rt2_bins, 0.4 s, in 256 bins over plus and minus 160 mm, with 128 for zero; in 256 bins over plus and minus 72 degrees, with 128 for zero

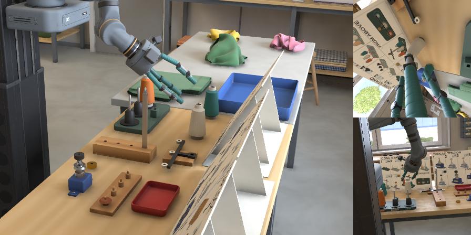R 641 -170 154, 71 30 -64, -60 -23 -77, 74. Base. Camera 1075 -1656 682, -27 89 -37, 95 30 3

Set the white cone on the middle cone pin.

0 140 122 128 128 128 123 107 128 128 128
